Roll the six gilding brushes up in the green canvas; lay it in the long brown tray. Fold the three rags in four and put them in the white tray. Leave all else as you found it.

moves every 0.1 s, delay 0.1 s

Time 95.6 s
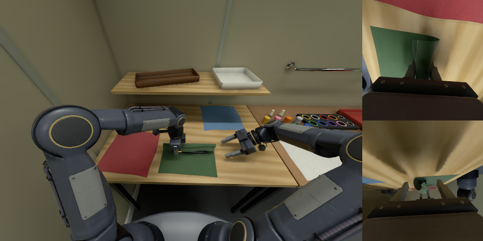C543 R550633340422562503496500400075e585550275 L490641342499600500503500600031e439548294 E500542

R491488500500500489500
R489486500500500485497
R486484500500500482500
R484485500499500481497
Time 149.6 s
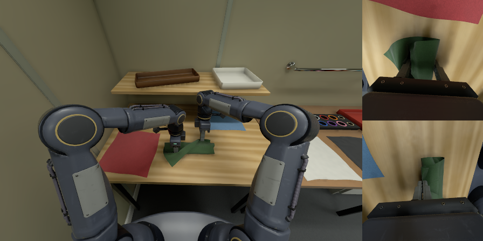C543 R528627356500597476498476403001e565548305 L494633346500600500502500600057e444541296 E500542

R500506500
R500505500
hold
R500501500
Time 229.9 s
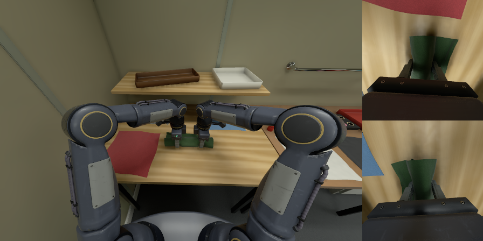C543 R527633356500600500498500400045e567543296 L495633356500600497502503600049e446546303 E500542

hold
R500500500500500500497
hold
hold
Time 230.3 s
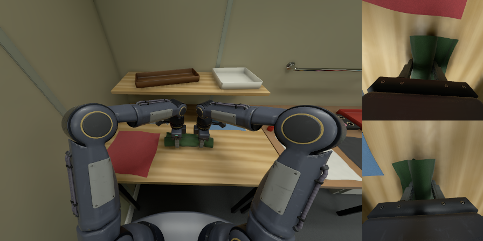C543 R527633356500600500498500400042e567543296 L495633357500600497502503600049e446546303 E500542

hold
L500501500500500500540
L500501500500500500540
L500501500500500500540
L500501500500500500540
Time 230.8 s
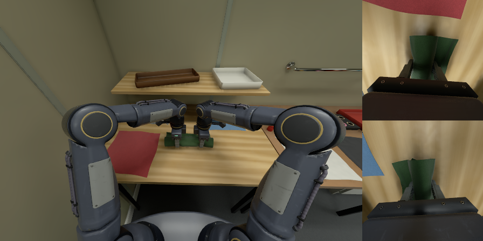C543 R527633356500600500498500400040e567543296 L495633357500600497502503600049e447546304 E500542

R499499499500500500497 L500500501499500500540
L500501501499500500540
R500500499500500500497
L499501500
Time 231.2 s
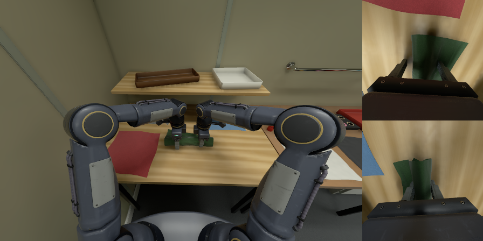C543 R527633356500600500498500400038e567543296 L495633357500600497502503600088e447546304 E500542

hold
L500501501
hold
hold
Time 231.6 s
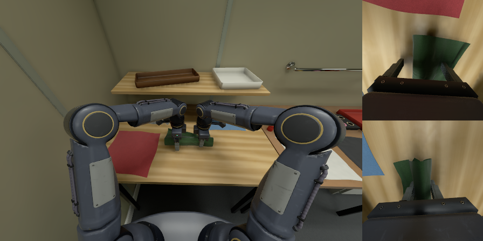C543 R527633356500600500498500400038e567543296 L495633358501600497503503600099e447547304 E500542

L499501500
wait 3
L499501499
L499501498
hold
R500500500 L499501498
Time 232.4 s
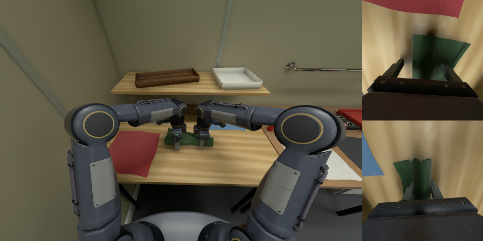C543 R527633356500600500497500400038e567543296 L495633358501600497503503600099e447547304 E500542

L499501497
hold
L499501497
hold
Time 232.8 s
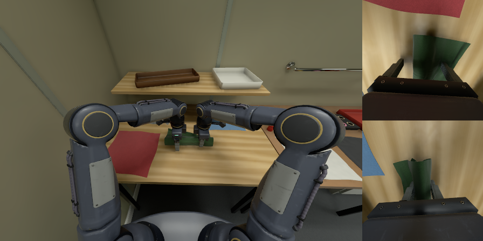C543 R527633356500600500498500400038e567543296 L495633357501600497503503600100e447546304 E500542

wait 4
L499501498
hold
hold
hold
L499500498
L499499498500500501500
L499498498
L500496499501500500500
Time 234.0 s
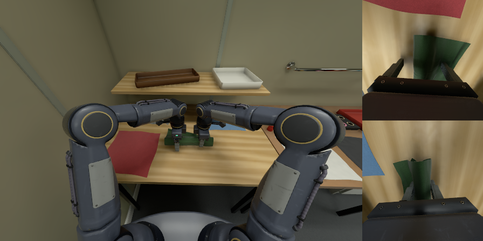C543 R527633356500600500498500400038e567543296 L495633357500600497503503600099e447546303 E500542

hold
hold
hold
L499498499500500500494
L499496499501500500500
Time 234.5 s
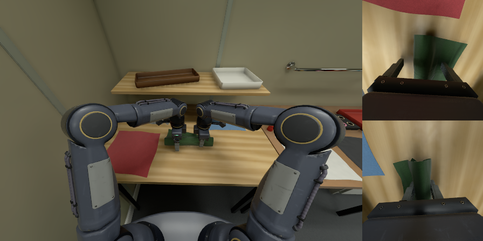C543 R527633356500600500498500400038e567543296 L495632357500600498503502600099e447546303 E500542

L499495499
L500495499501500500500
L500496499
L500496499501500500500
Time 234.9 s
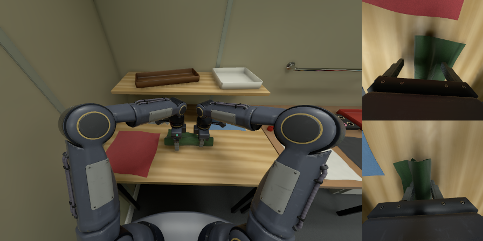C543 R527633356500600500498500400038e567543296 L495630357500600499503501600099e446545302 E500542

L499497499
L499497499
L499498499500500500494
L500499499501500500494
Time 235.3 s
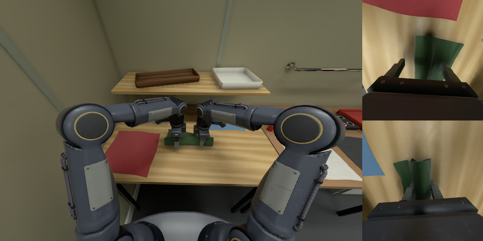C543 R527633356500600500498500400038e567543296 L495629357500600500503500600090e446545301 E500542

L500499499501500500494
L500499499500500500494
L500499499500500500494
L500500499500500500494
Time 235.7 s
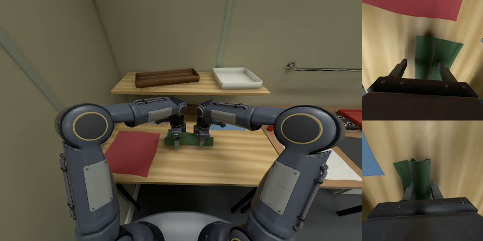C543 R527633356500600500498500400038e567543296 L495629356500600500503500600078e446544301 E500542

L500499499500500500494
L500499499500500500494
L500500499500500500494
L500500499500500500494
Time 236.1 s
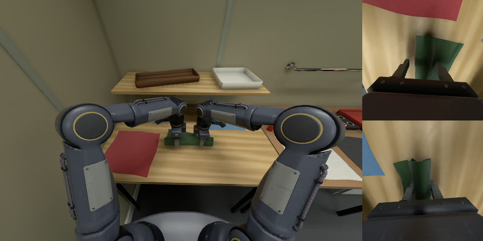C543 R527633356500600500498500400038e567543296 L495629356500600500503500600070e446544301 E500542

L500501499500500500494
L500502499500500500494
L499504499500500500494
L499505500500500500494
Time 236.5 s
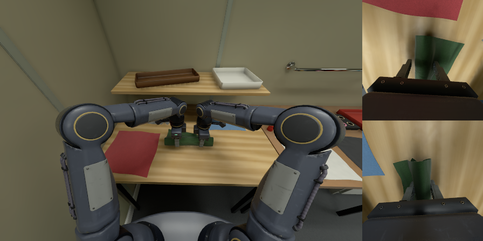C543 R527633356500600500498500400038e567543296 L495630356500600500503500600054e446545301 E500542

L500505500
L500505499
L500504499
L500502499
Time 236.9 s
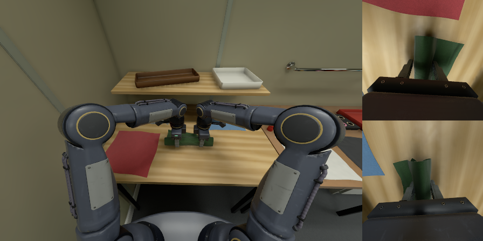C543 R527633356500600500498500400038e567543296 L495632356500600500503500600052e446545302 E500542

L500501499
hold
hold
hold
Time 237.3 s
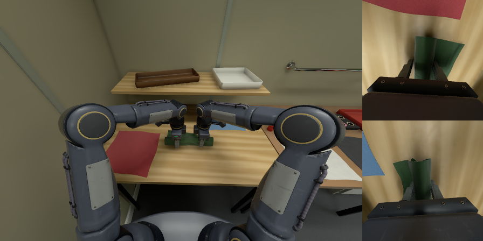C543 R527633356500600500498500400038e567543296 L495633356500600500503500600052e446545302 E500542

L500500499500500500497
hold
hold
L499500499500500500497
hold
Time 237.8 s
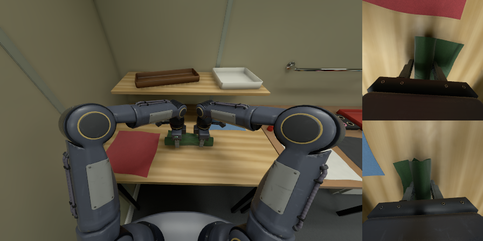C543 R527633356500600500498500400038e567543296 L495633356500600500503500600046e446545302 E500542

L500500499500500500497
hold
L500499499500500500497
hold
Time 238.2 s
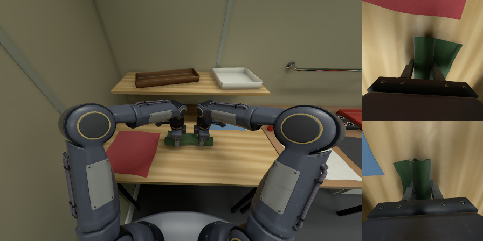C543 R527633356500600500498500400037e567543296 L495633356500600500502500600042e446545302 E500542

R500500500 L500500499500500500497
hold
hold
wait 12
R500500500499500500504
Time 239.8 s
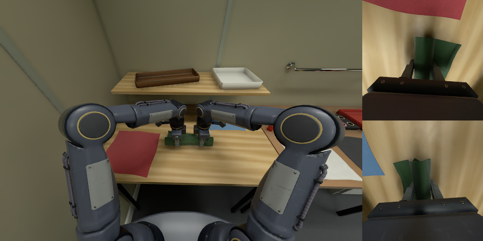C543 R527633356500600500498500400037e567543296 L495633356500600500502500600041e446545302 E500542

R500501500498500500500
R500501500498500500500
R500501500
R500500499499500500500
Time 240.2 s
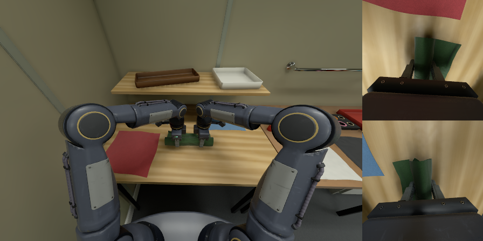C543 R527633356500600497498497400041e566544298 L495633356500600500502500600041e446545302 E500542

hold
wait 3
R500500500500500500540
R500500501500500500540
R500500501500501500540
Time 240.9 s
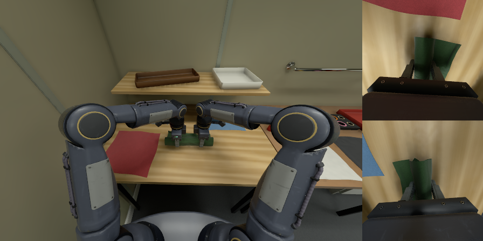C543 R527633357500600497498497400041e566544298 L495633356500600500502500600041e446545302 E500542

R500500501500501500540
R500500501500500500540
R500500501500500500529
hold
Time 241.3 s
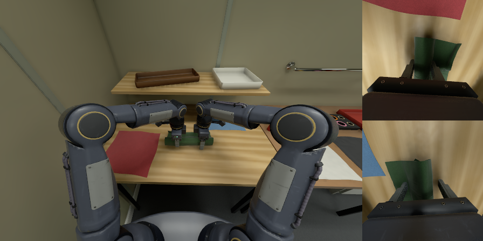C543 R527633357500600497497497400082e566544298 L495633356500600500502500600041e446545302 E500542

R500500500
R500501501
hold
R500500501
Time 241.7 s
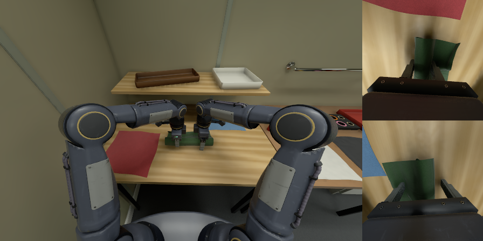C543 R527633358500600497497497400095e566544299 L495633356500600500502500600041e446545302 E500542

hold
hold
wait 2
R500499499
R500496499501500500500
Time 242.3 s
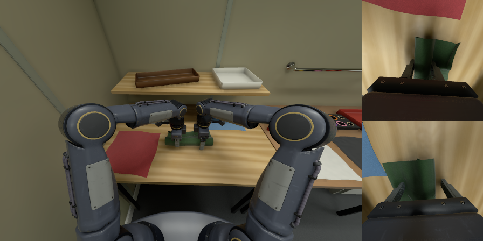C543 R527633358500600497497497400095e566544299 L495633356500600500502500600041e446545302 E500542

R500492499502500501500
R501488499502500502500
R503484498502500504500
R508478497502500509500
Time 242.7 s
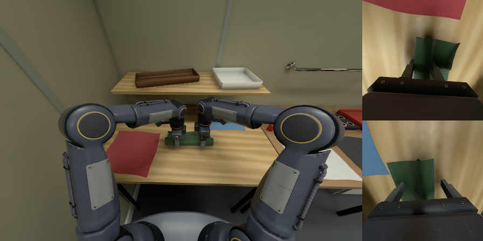C543 R528629358497600500497500400096e568543295 L495633356500600500502500600041e446545302 E500542

R515475496501500514500
R519483497500500517500
R519493497500500518500
R518499498500499518500
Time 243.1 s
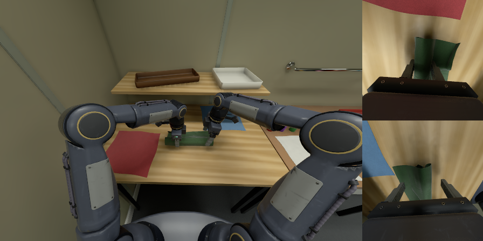C543 R535622357474596501497500400096e578541287 L495633356500600500502500600041e446545302 E500542

R518499498501500518500
R519499498501500518500
R519500498500500518500
R518501499500500518500
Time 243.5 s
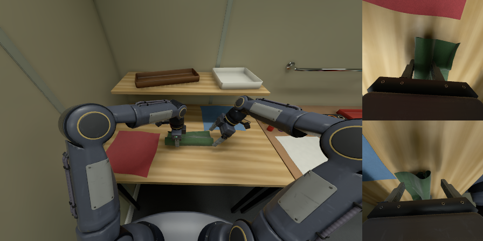C543 R539630355449586502497500400096e581551282 L491641356500600500504500600041e442553302 E500542

R519503498501500518500
R519505498501500517500
R517507499500500515500
R514507499500500513500 L499500500
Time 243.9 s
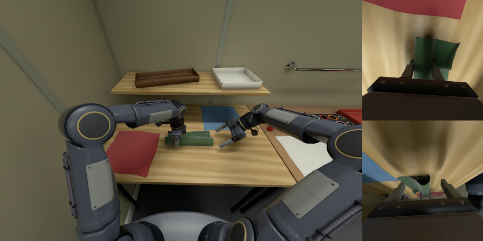C543 R548632355429571503496500400096e589556283 L491641356500600500503500600041e442553302 E500542

R510506499500500510500
R506504498501500507500
R504502499501500504500
R502501499
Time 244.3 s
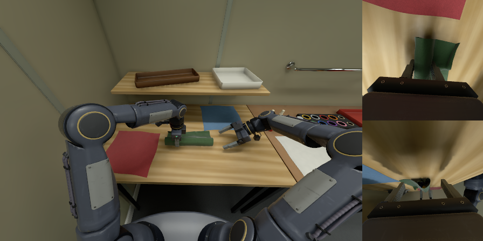C543 R551634355421562503496501400096e593560284 L491641356500600500504500600040e442553302 E500542

hold
hold
hold
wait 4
R496497500500500497494
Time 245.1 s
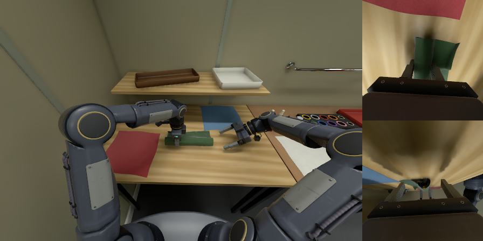C543 R551634355421562503496500400096e593560284 L491641356500600500504500600040e442553302 E500542

R492494500500500494500
R487491499500500489500
R485490499499500485500
R482490499499500483500
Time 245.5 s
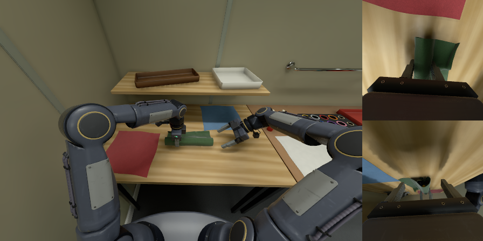C543 R547631355432573502497500400090e588555282 L491641356500600500504500600040e442553302 E500542

R481491499499500482494 L500500499500500500497
R480493499500500482500
R480496499500500482494
R479498499500500482500
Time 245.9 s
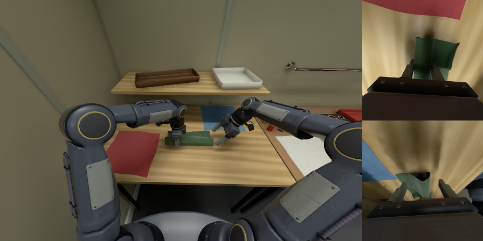C543 R539629355453588502496500400078e580550281 L491641356500600500503500600040e442553302 E500542

R477498499499500482494
R479499499499500482500
R480499499500500482494
R481499499500500483500
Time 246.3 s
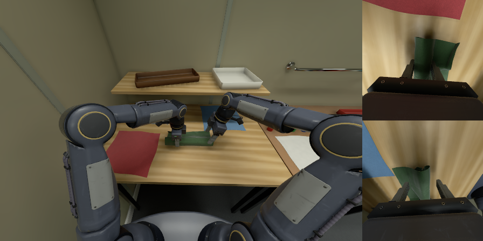C543 R530628355478598501497500400066e572549285 L491641356500600500503500600040e442553302 E500542

R485500499500500485494
R487505499500500488500
R489509499500500492494
R493511498500500494500
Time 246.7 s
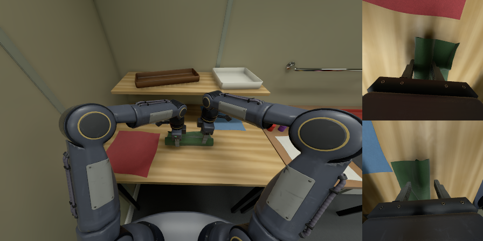C543 R528623356496600500498500400054e569541292 L495633357500600500502500600040e446545302 E500542

R497510498500500496500
R499509499
R500508499
R500508499
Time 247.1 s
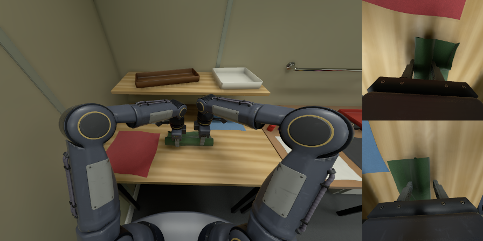C543 R527626356500600500498500400054e568542294 L495633357500600500502500600040e446545302 E500542

R500508499
R500508500
R500508500
R500507499
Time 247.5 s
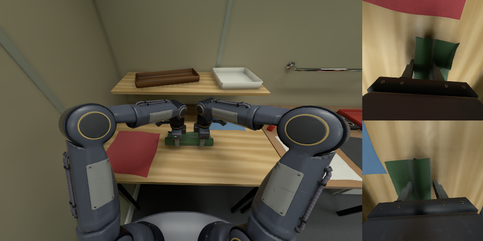C543 R527630356500600500498500400054e568542295 L495633357500600500502500600040e446545302 E500542

R500505499
R500504499
R499503499
R499502499
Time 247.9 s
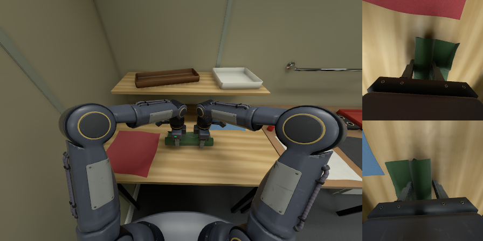C543 R527633356500600500497500400054e567543296 L495633356500600500502500600040e446545302 E500542

hold
R500500499
hold
hold
hold
R500499499500500500497
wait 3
